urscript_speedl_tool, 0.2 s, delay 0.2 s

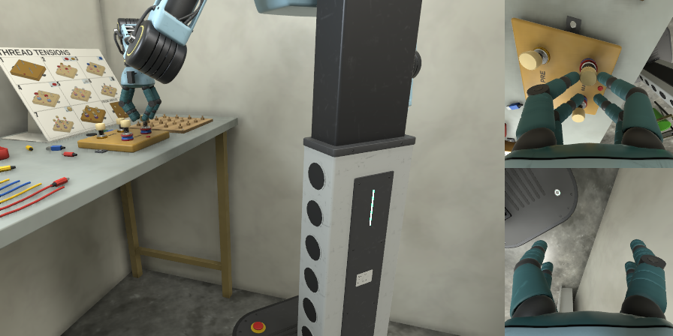R 356 548 1037, -8 98 20, 1 -20 98, 112, tips 19 -66 131, 19 66 131, -19 66 131, -19 -66 131. L -314 159 963, 0 100 0, 99 0 -10, 23, tips 18 19 131, 19 -20 131, -19 -15 131, -19 15 130. Base. Camera 1076, 0 31 95, 100 1 0

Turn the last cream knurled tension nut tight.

speedl(in_tool([0.000, 0.000, 0.000, 0.00, 0.00, 0.00]), a=5) # right
rq_move(0) # right
set_thumb([0.000, 0.000, 0.000]) # right
set_index([0.000, 0.000, 0.000]) # right
set_middle([0.000, 0.000, 0.000]) # right
set_ring([0.000, 0.000, 0.000]) # right
speedl(in_tool([0.009, -0.037, 0.002, 0.00, -0.01, 2.02]), a=5) # left
rq_move(249) # left
set_thumb([0.000, -0.022, -0.014]) # left
set_index([0.000, 0.027, -0.024]) # left
set_middle([0.000, 0.020, -0.012]) # left
set_ring([0.000, -0.020, -0.012]) # left
set_base([0.000, 0.000, 0.00])
